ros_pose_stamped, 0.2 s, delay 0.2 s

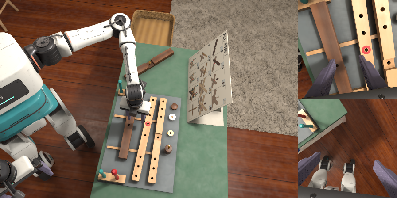R 436 -61 328, 0 0 -100, 0 -100 0, 128. L 379 418 92, 0 1 -100, 80 59 1, 56. Base. Camera 766 149 1172, -35 31 -88, 63 78 2
right_pose: {position: {x: 0.4358, y: -0.0607, z: 0.3278}, orientation: {x: 1.000, y: 0.000, z: 0.000, w: 0.000}}
right_gripper: {position: 0.1280}
left_pose: {position: {x: 0.3789, y: 0.4177, z: 0.0917}, orientation: {x: -0.451, y: -0.893, z: -0.004, w: 0.000}}
left_gripper: {position: 0.0564}
base: {forward: 0.0000, left: 0.0000, turn_left: 0.000}

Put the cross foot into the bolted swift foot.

right_pose: {position: {x: 0.4361, y: -0.0609, z: 0.3277}, orientation: {x: 1.000, y: 0.000, z: 0.000, w: 0.000}}
left_pose: {position: {x: 0.3905, y: 0.3562, z: 0.0800}, orientation: {x: -0.402, y: -0.916, z: 0.000, w: 0.000}}
